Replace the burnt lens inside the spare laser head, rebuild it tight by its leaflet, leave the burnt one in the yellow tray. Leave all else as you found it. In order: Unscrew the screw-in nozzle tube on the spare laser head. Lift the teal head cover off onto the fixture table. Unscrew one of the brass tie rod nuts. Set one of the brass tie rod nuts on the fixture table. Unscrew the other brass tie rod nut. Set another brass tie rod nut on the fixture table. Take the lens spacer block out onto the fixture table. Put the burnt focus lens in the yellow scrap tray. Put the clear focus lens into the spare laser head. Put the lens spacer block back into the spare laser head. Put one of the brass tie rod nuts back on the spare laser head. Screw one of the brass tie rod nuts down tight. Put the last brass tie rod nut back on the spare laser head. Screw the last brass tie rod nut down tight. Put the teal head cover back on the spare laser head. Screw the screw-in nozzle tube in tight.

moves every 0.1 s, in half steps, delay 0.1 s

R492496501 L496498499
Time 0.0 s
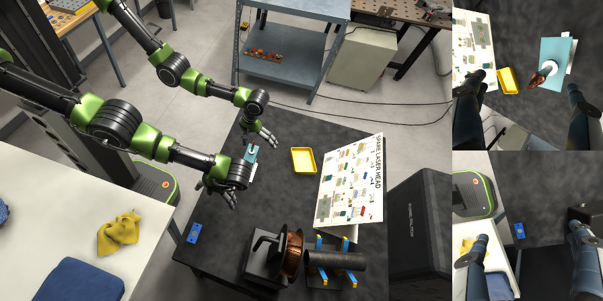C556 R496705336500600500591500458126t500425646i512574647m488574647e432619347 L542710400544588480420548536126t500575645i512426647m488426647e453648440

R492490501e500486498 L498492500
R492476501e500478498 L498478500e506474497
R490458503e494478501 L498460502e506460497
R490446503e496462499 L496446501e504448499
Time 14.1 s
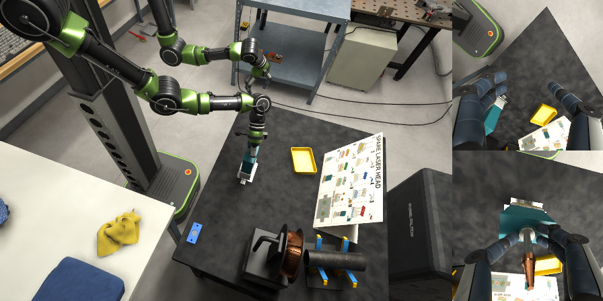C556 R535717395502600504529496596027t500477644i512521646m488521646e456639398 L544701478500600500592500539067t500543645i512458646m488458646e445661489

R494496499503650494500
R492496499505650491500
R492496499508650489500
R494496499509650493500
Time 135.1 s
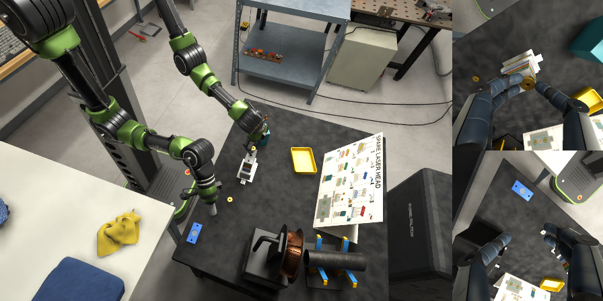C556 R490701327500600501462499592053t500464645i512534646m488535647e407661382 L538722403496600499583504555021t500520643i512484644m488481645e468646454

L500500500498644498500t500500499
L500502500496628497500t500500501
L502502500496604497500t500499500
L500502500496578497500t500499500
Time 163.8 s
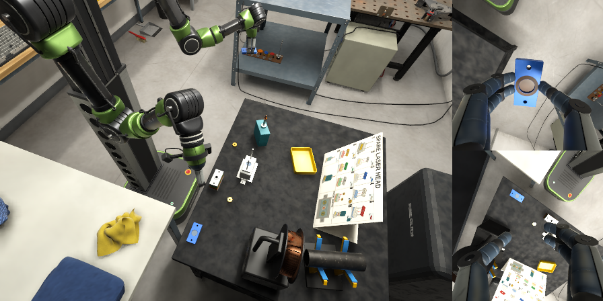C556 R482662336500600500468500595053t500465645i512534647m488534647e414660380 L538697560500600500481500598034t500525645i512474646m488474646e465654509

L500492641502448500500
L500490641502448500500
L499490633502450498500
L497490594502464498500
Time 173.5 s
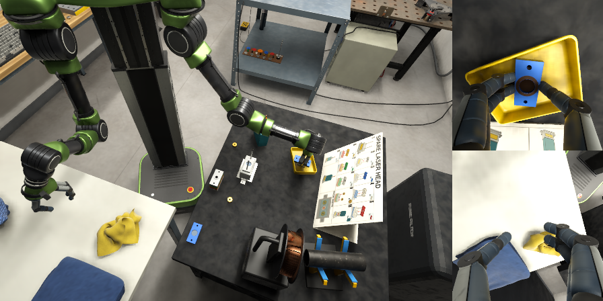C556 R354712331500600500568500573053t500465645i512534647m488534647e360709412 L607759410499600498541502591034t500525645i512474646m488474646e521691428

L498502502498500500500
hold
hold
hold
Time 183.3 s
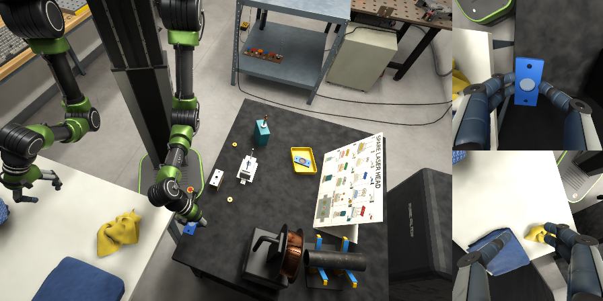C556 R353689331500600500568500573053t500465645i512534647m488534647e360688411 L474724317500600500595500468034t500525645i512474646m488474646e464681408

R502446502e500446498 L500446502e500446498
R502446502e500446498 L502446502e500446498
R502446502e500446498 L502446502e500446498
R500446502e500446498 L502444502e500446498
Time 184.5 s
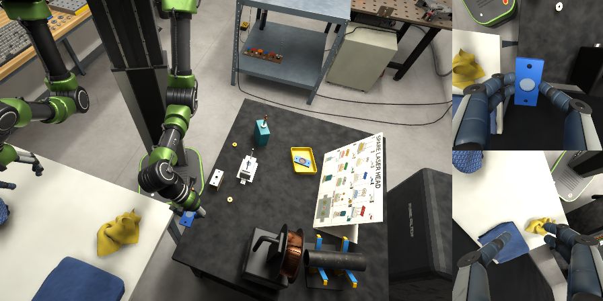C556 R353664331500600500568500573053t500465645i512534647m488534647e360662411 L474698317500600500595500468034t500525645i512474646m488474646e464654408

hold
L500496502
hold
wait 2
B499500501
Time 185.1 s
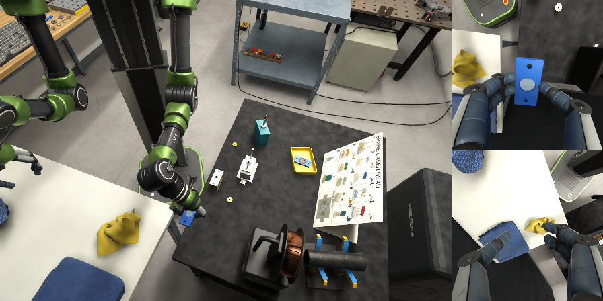C556 R353663331500600500568500573053t500465645i512534647m488534647e360660412 L474697317500600500595500468034t500525645i512474646m488474646e464652409

B496503510
B491508525
B485512542
B479515556
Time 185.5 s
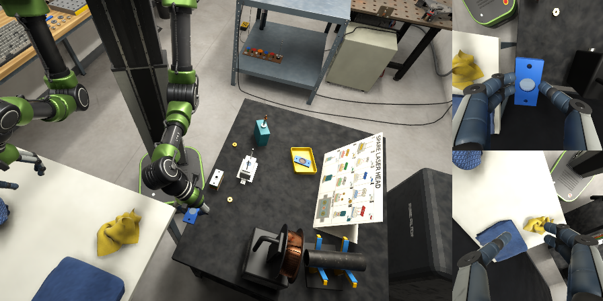C556 R358663330500600500565500576053t500465645i512534647m488534647e362660412 L479697321500600500596500472034t500525645i512474646m488474646e466652412

B475518565
B474520569
B474519568
B477517563
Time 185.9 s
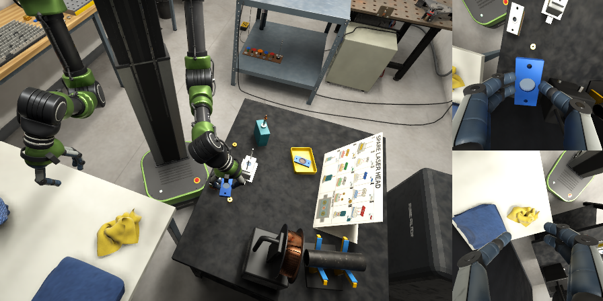C556 R393662337500600500548500587053t500465645i512534647m488534647e381660417 L514697352500600500600500492034t500525645i512474646m488474646e483652441

B481514552
B486510538
B492506521
hold
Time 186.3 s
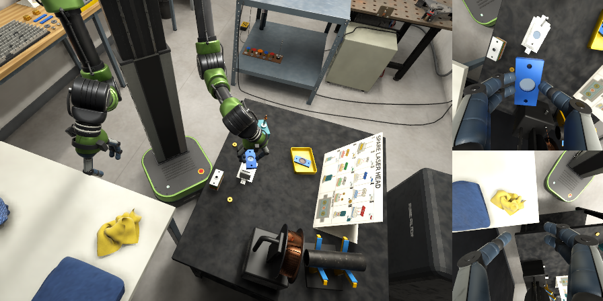C556 R415662344499600500536501593053t500465645i512534647m488534647e390660421 L532697376500600500600500506034t500525645i512474646m488474646e488652457

hold
hold
hold
hold
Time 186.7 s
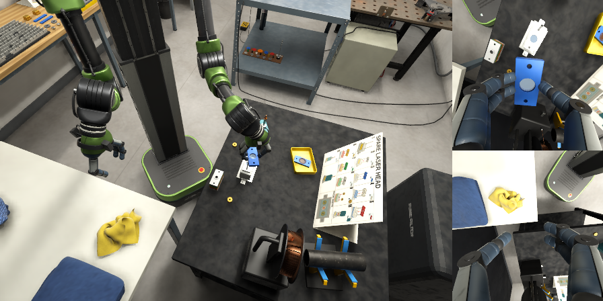C556 R415663343500600500535500593053t500465645i512534647m488534647e390660421 L532697375500600500600500506034t500525645i512474646m488474646e488652457

hold
hold
hold
hold
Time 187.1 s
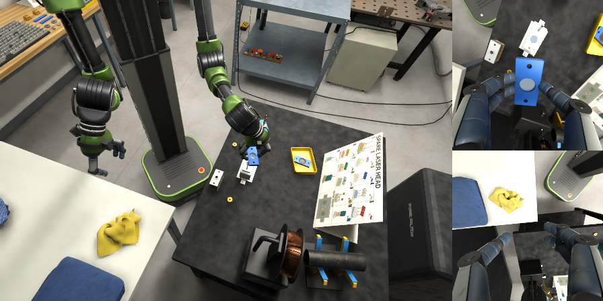C556 R415662344500600500536500593053t500465645i512534647m488534647e390660421 L532697376500600500600500506034t500525645i512474646m488474646e488652457

hold
hold
hold
hold
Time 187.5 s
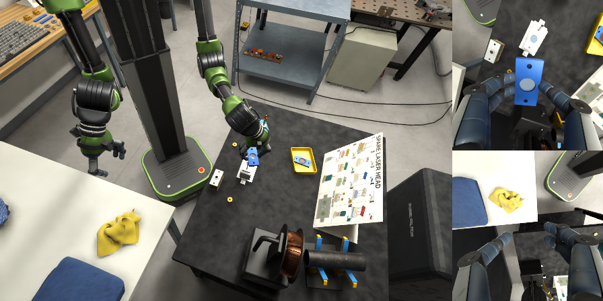C556 R415663343500600500536500593053t500465645i512534647m488534647e390660421 L532697376500600500600500506034t500525645i512474646m488474646e488652457

B500497506
B501492518
B502485531
B504480543
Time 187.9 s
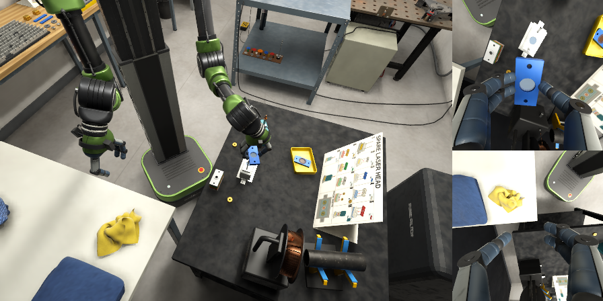C556 R418662343500600500532500595053t500465645i512534647m488534647e391660418 L535697379500600500600500510034t500525645i512474646m488474646e487652458

B505475553
B506471562
B506467569
B507465575
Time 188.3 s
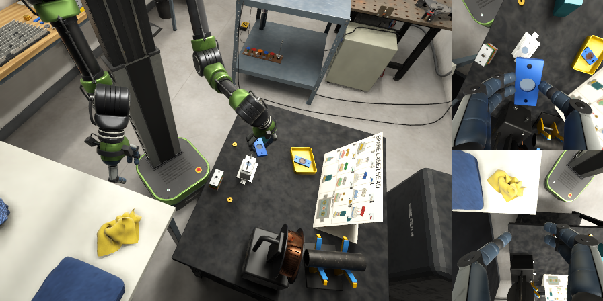C556 R431663337500600500519500598053t500465645i512534647m488534647e393660409 L541697389500600500597500523034t500525645i512474646m488474646e484652461

Lt500483495i500517495m500517495 B507464578
B507464578
B507465576
B507467573
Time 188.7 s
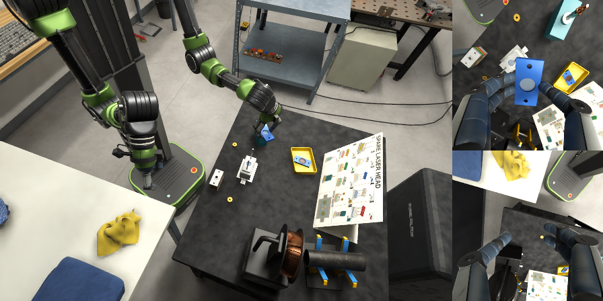C556 R453663333500600500496500600053t500465645i512534647m488534647e400660395 L548697409500600500590500544034t500526645i512474646m488474646e477652466

B506469567
B505473559
B504477549
B503483538
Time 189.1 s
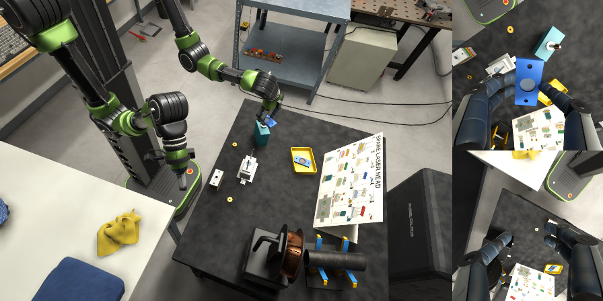C556 R475663333500600500475500597053t500465645i512534647m488534647e411660382 L552697428500600500578500563034t500526645i512475646m488475646e468652469

B502488525
B501494513
hold
hold
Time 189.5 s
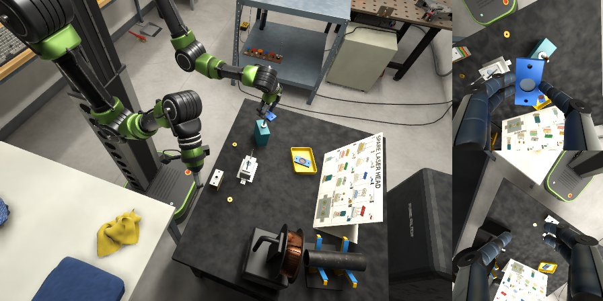C556 R481663335500600500469500595053t500465645i512534647m488534647e413660380 L552697434500600500574500568034t500526645i512475646m488475646e467652469

hold
hold
hold
R507542523500486502500 L481512461500530500500
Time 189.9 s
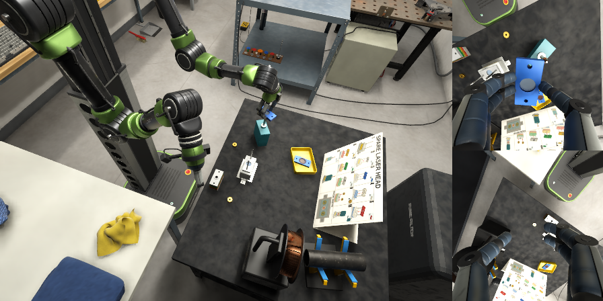C556 R481662335500600500469500595053t500465645i512534647m488534647e413660380 L552697435500600500574500568034t500526645i512475646m488475646e467652469

R516584547502472502500 L464526424500560500500
R521618568501460504500 L450536396500584500500
R522624572504458503500 L447538390500592500500
R522626574504456503500 L445538387500594502500
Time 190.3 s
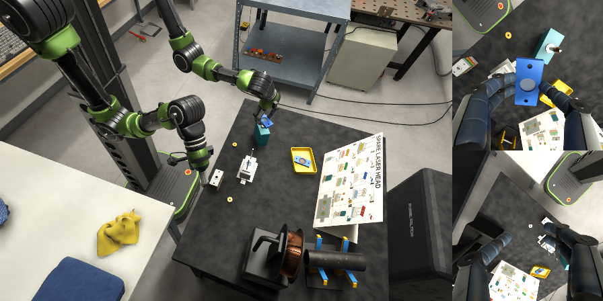C556 R484676342498600500454499589053t500465645i512534647m488534647e404662385 L547702422499600500592500540034t500526645i512475646m488475646e462654468

R524628572504456503500 L447540386500594502500
R526628572504456503500 L450540384498594502500
R526628572504456501500 L453538390498588502500
R526628574506456501500 L464524422498562500500
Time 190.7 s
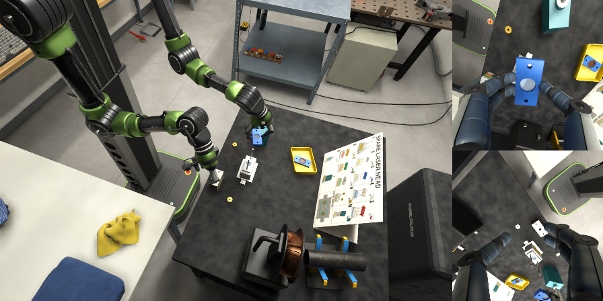C556 R488698354495600501433496574053t500465645i512534647m488534647e397662388 L538709403498600502599502486034t500526645i512475646m488475646e460653464

R524628574506456501500 L480512459498534500500
R524628574506456501500 L491502489
R524626574506456501500
R526626574506456501500
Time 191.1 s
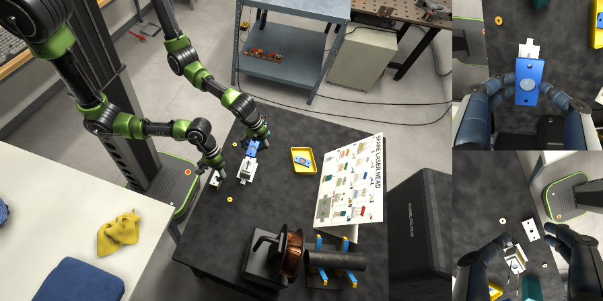C556 R492720366492600502417492555053t500465645i512534647m488534647e397662388 L535711395499600502594502465034t500526645i512475646m488475646e459653463

R525620568506460501500
R517586549504472501500
hold
hold
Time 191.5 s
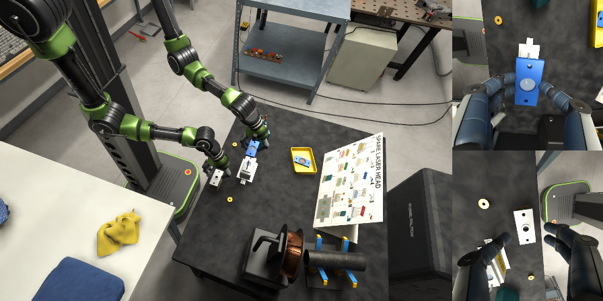C556 R496737376490599503408490537053t500465645i512534647m488534647e401662388 L535711395499600501594502465034t500526645i512475646m488475646e459653463

hold
hold
R500498502500500498500
hold
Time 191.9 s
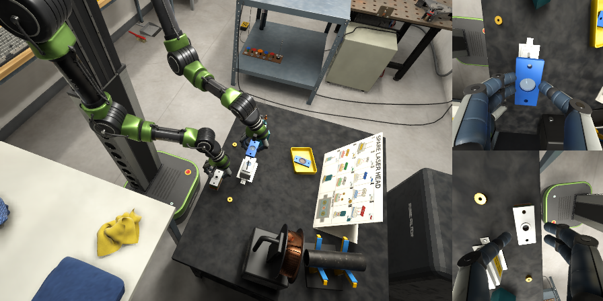C556 R496739377490599503407490535053t500465645i512534647m488534647e401662388 L535711395499600501594502465034t500526645i512475646m488475646e459653463

hold
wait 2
L497498504
R500498502
L497498504
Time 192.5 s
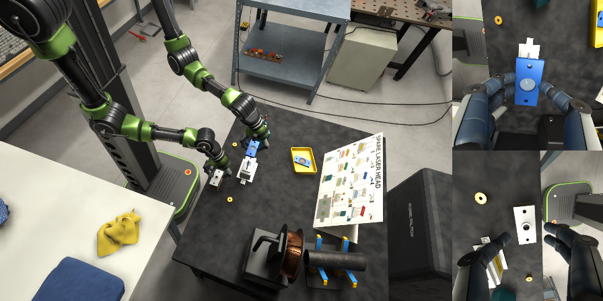C556 R496739377491600504407490535053t500465645i512534647m488534647e401662388 L535711395499600501594502465034t500526645i512475646m488475646e459653463

hold
hold
L498524502
R498500502 L497548504498500500500
L495556503
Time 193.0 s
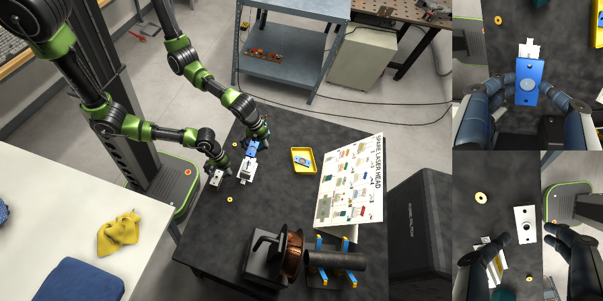C556 R497739377491600504407490535053t500465645i512534647m488534647e401662388 L535713395499600501594502465034t500526645i512475646m488475646e459653463

L497546504
L498530502
L498520502
L498514502
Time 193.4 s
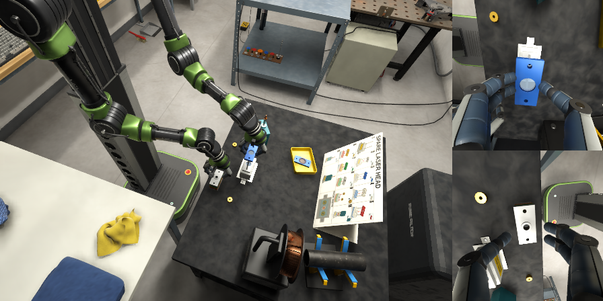C556 R497739377491600504407490535053t500465645i512534647m488534647e401662388 L535721396498600501594502465034t500526645i512475646m488475646e459653463

L498512502
L498508502
hold
hold
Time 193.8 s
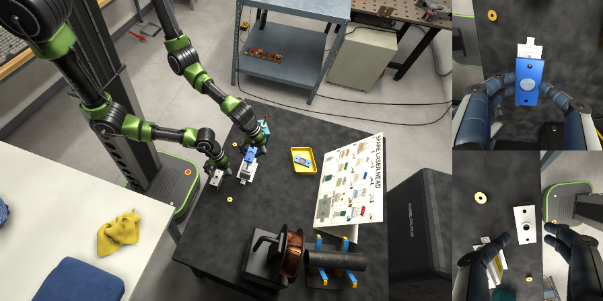C556 R497739377491600504407490535053t500465645i512534647m488534647e401662388 L535723396498600501594502465034t500526645i512475646m488475646e460653463

hold
L498502500
L500506500
L500510500
L500510502
hold
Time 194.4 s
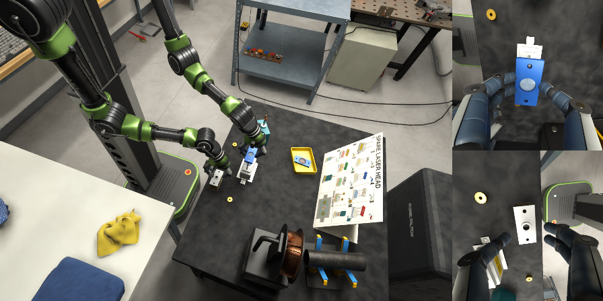C556 R497739377491600504407490535053t500465645i512534647m488534647e401662388 L535725395499600501594502465034t500526645i512475646m488475646e460653462

L498502502
hold
hold
L498524502
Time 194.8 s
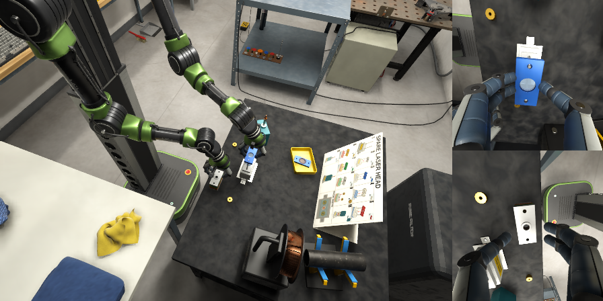C556 R497739377491600504407490535053t500465645i512534647m488534647e401662388 L535726396499600501594502465034t500526645i512475646m488475646e460653462

L498550502
L498570502
L498574502
L498564502
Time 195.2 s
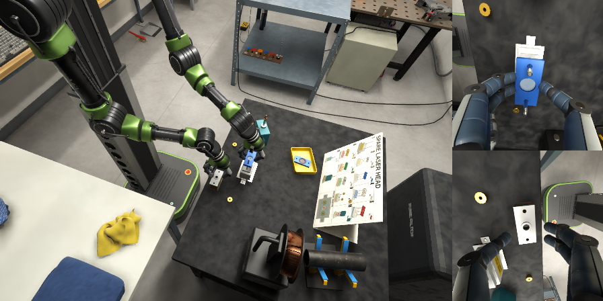C556 R497739377491600504407490535053t500465645i512534647m488534647e401662388 L535736396498600501594502465034t500526645i512475646m488475646e462651460

L498550502
L498528502
hold
hold
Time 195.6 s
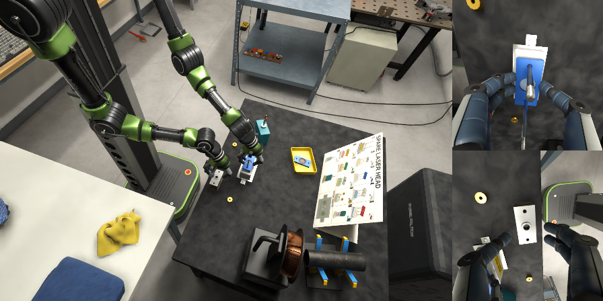C556 R497739377491600504407490535053t500465645i512534647m488534647e401662388 L535743396499600501594502465034t500526645i512475646m488475646e465649458

hold
R498524500
R500550500
R498570500
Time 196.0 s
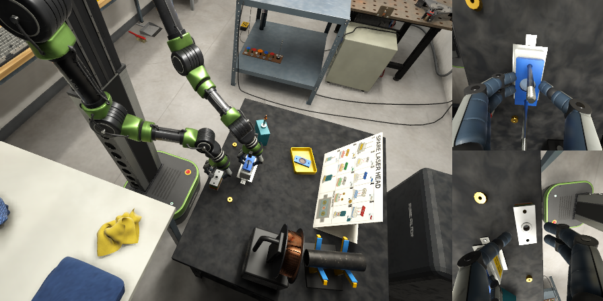C556 R497743377491600504407490535053t500465645i512534647m488534647e402662388 L535743396499600501594501465034t500526645i512475646m488475646e465649458

R500574500
R498570502
R498560502
R498548502
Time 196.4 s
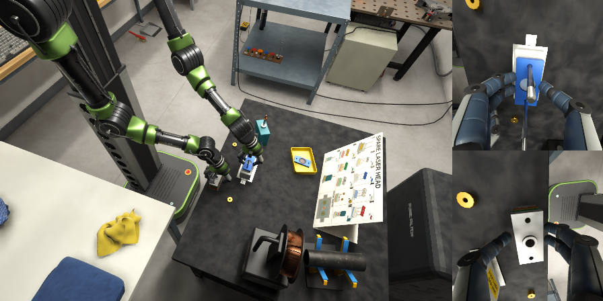C556 R497753377491600504407490535053t500465645i512534647m488534647e406661388 L535743396499600501594501465034t500526645i512475646m488475646e465649458

R498536502
R498522502
hold
R498502502
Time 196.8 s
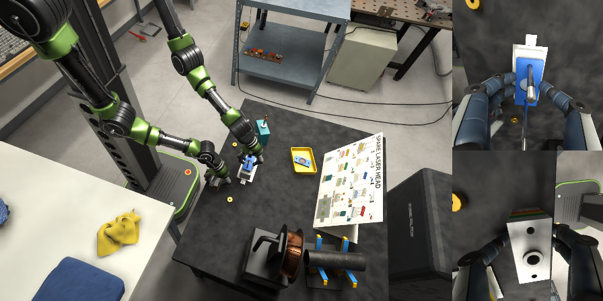C556 R497759377491600504407490535052t500465645i512534647m488534647e409661387 L535743396499600501594501465034t500526645i512475646m488475646e465649458

Rt500499500
Rt500498500
hold
Rt500504500i500495500m500495500
hold
Rt500505501i500495500m500495500
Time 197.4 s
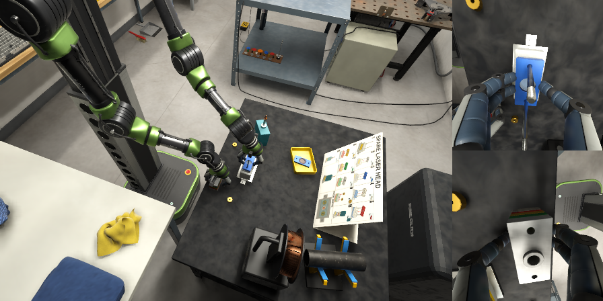C556 R497760377492600503407491535049t500466645i512532647m488532647e409661387 L535743396499600501594501465034t500526645i512475646m488475646e465649458

Rt500504500i500495500m500495500
Rt500505500i500495500m500495500
Rt500505500i500499500m500499500
Rt500505500i500501500
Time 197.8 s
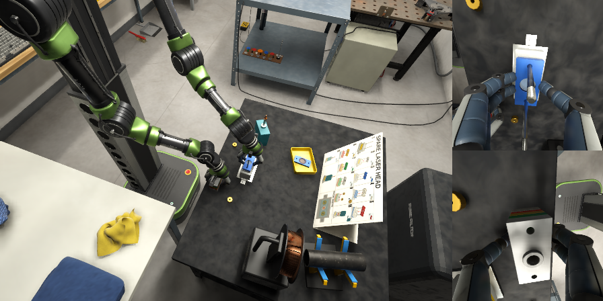C556 R497760377491600503407491535039t500472645i512528647m488528647e409661388 L535743396499600501594501465034t500526645i512475646m488475646e465649458

Rt500501500
Rt500512496i500489497m500488497
Rt500525490i500478493m500478493
Rt500534483i500471489m500471489
Rt500533484i500473490m500473490
